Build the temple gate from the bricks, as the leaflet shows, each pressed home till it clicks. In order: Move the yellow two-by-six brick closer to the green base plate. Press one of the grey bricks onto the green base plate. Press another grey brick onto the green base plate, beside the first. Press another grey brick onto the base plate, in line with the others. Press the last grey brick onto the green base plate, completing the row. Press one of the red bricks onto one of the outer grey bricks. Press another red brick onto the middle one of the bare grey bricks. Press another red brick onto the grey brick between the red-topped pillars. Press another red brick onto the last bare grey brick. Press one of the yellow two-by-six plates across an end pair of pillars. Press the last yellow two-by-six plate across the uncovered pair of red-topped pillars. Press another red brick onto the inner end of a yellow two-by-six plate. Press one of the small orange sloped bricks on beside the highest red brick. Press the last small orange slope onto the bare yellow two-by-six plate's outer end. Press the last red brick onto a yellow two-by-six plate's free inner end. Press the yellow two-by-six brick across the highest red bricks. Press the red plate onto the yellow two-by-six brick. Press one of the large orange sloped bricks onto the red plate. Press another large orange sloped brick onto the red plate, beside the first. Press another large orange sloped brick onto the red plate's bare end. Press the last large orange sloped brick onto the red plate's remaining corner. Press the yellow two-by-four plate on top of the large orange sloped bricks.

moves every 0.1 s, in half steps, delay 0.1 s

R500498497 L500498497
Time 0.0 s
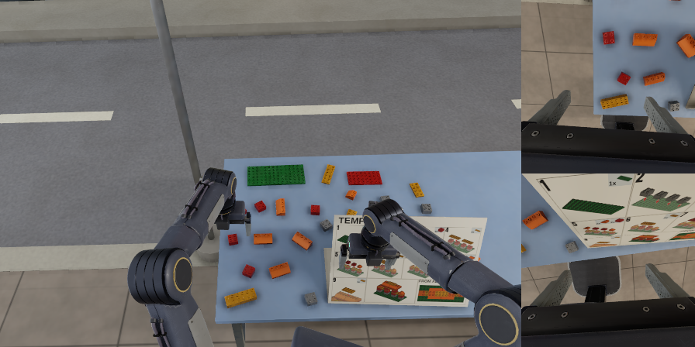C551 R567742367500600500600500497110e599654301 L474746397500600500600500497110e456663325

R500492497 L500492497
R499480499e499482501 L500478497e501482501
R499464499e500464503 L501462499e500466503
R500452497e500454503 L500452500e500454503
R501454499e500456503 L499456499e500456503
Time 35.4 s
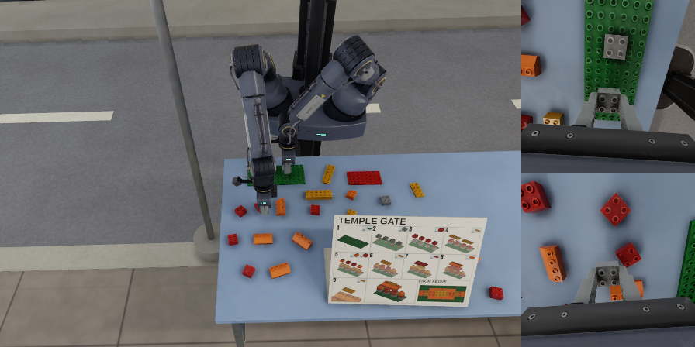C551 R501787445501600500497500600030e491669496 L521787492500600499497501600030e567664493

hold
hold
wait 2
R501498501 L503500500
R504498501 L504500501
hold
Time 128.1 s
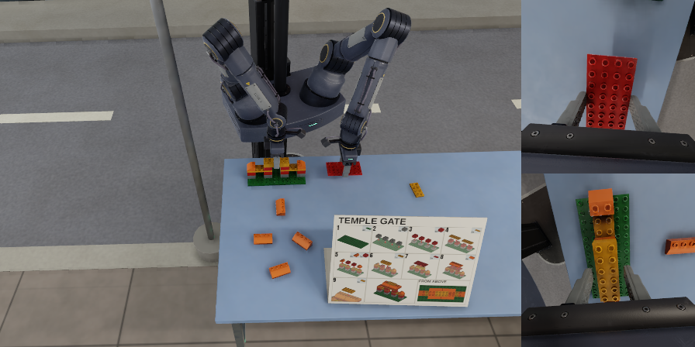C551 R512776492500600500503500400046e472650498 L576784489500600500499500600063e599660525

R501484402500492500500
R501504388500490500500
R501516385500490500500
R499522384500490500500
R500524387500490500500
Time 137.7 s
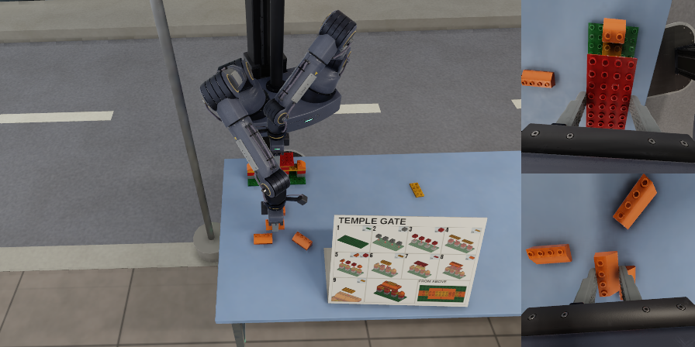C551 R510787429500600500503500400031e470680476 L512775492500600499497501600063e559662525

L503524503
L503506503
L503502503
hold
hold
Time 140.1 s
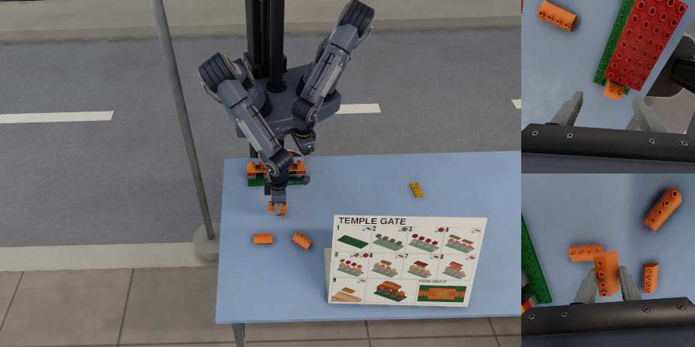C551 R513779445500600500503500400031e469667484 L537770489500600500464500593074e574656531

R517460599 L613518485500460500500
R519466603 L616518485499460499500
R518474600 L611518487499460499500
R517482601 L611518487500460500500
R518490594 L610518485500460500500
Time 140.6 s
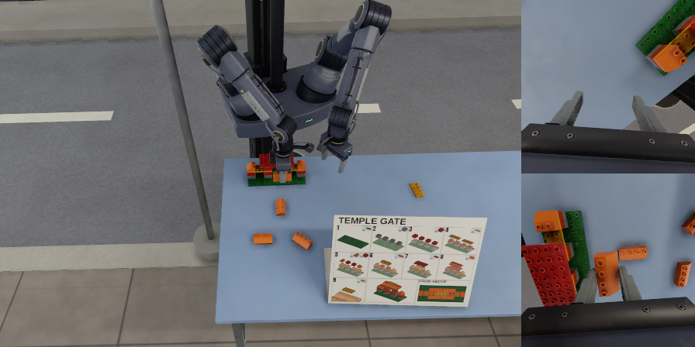C551 R517770471500600500503500400031e470654497 L567775485500600500433500574074e587657532

R515498580 L611518484499460499500
R510502562 L613518485499460499500
R505502535 L613518485500460500500
R502500513 L610518485500460500500
L610520485500460500500
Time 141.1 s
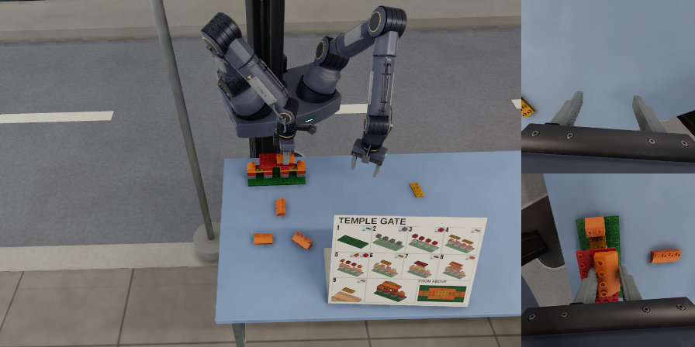C551 R521769489500600500503500400031e472650503 L596780480500600500411500545074e599662532

L609520487500462497500
L611518487500460497500
L610518485500460500500
L610518485500460500500
L606518487499462499500
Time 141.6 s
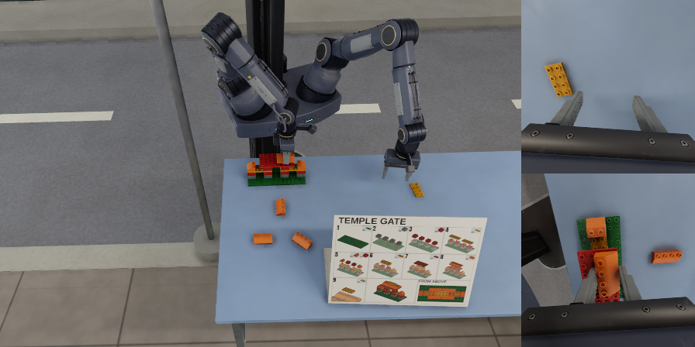C551 R521769489500600500503500400031e472650503 L624785476500600501401500511074e610671530

L590514489499468499500
L566510491499476499500
L537504496500486500500
hold
hold
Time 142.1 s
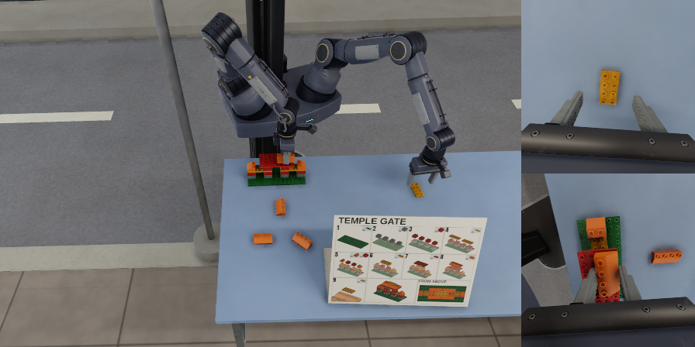C551 R521769489500600500503500400031e472650503 L645789473500600501401500486074e617680528

L497498500499500499500
hold
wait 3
R499500501 L497498500
L496498502
L496498502
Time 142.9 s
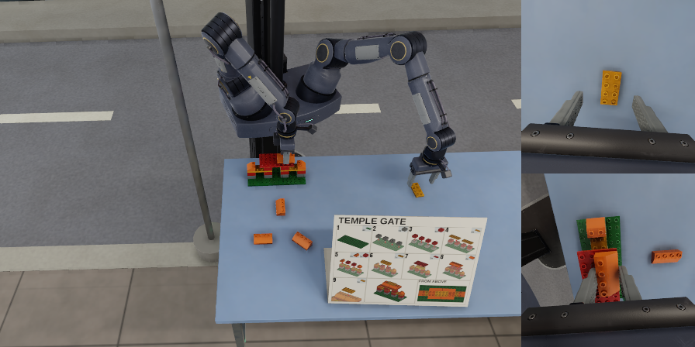C551 R521769489500600500503500400031e472650503 L645789473500600500401500485074e617680528

hold
hold
R497504500
R496508502
R496512502
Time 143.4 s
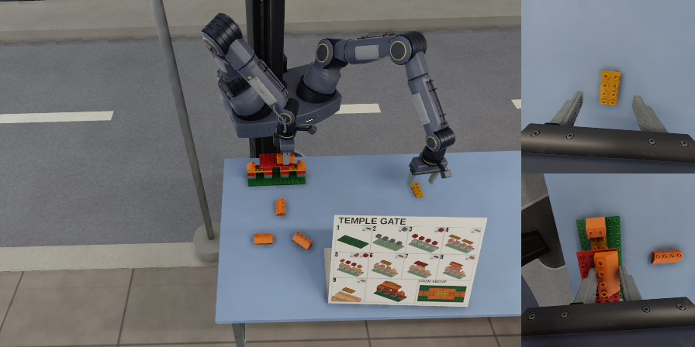C551 R521770489500600500503500400031e473650503 L644789473500600500401500485074e617680528

R499514501
R499518501e508512483
R499520501
R499526501
R499528501
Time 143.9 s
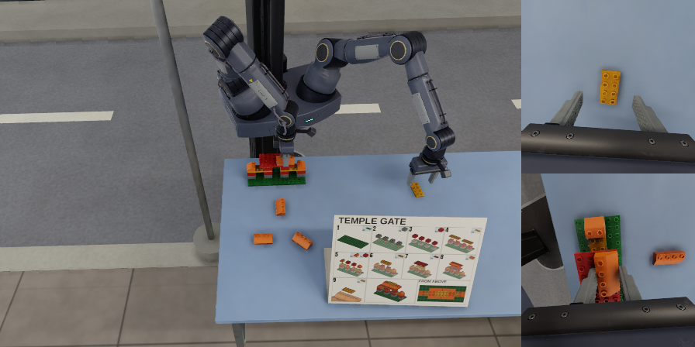C551 R520773489500600500503500400031e474652501 L644788473500600500401500485074e617680527

R499514501
R499502501
R499500501
hold
L499496501
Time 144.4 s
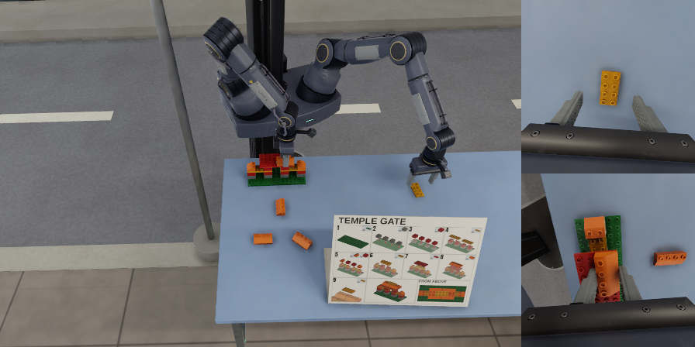C551 R520773489500600501503501400031e474652500 L644789473500600500401500485074e617680527

hold
R499500501499500501540
R499500501499500501540
R499500501500500500540
R497500503500500500540
R497500503500500500530
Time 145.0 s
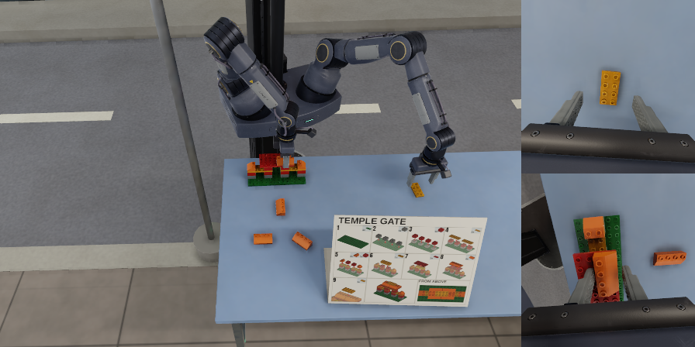C551 R521773489500600500503500400048e474652500 L645789473500600500401500485074e617680527

hold
hold
hold
R499496501
R499476501
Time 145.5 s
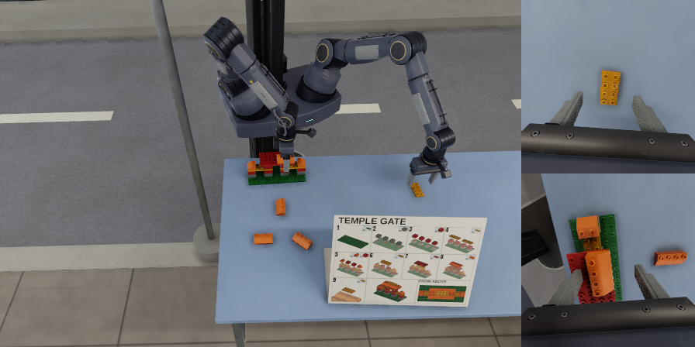C551 R520773489500600501503501400078e474652500 L644789473500600500401500485074e617680527

R498452496
R495438468
R490448438
R486486418
R485526411500502500500
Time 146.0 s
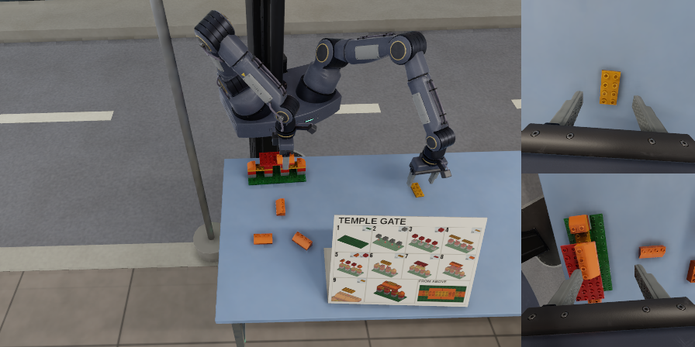C551 R519762480500600500503500400078e467650505 L644788473500600500401500485074e617680528

R486558416
R486576424
R487586432
R488584442
R492570454
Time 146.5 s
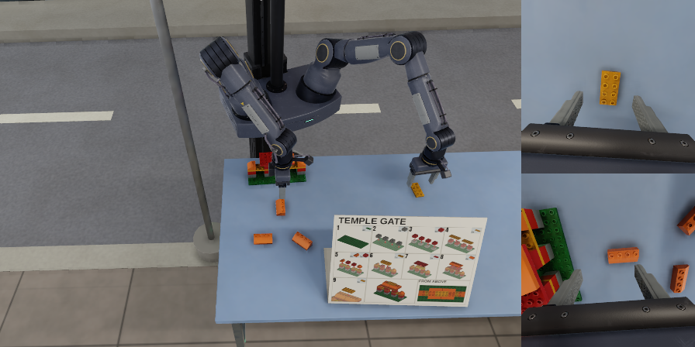C551 R516779460500600501502501400078e471661490 L644789473500600500401500485074e617680528

R493556466
R497530483
R500510494
hold
hold
R500518503
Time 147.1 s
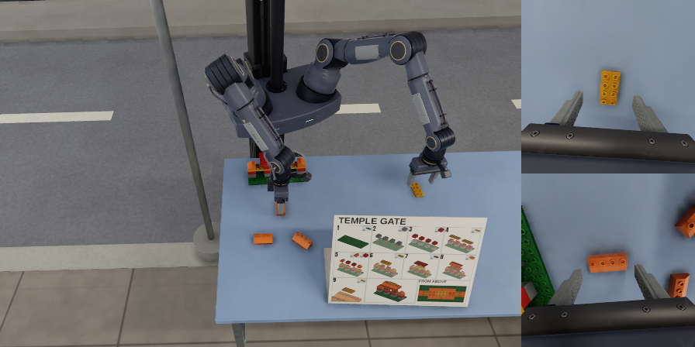C551 R515789453500600501502501400078e473670482 L644789473500600500401500485074e617680528

R500534503
R500538503
R500530500
R499516501
hold
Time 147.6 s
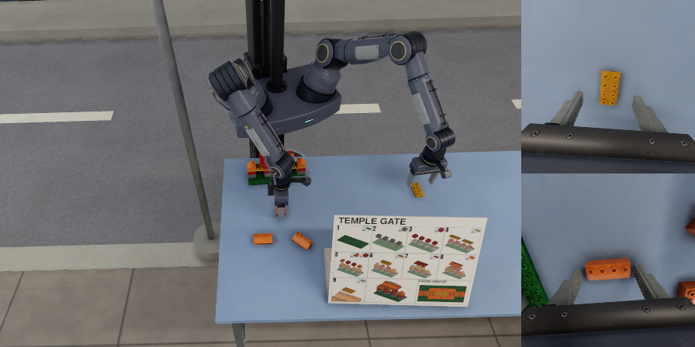C551 R515796454500600501502501400078e476674479 L644789473500600500401500485074e617680528

hold
hold
R499498501499500499460
R499498501499500499460
R499500501500500500460
hold
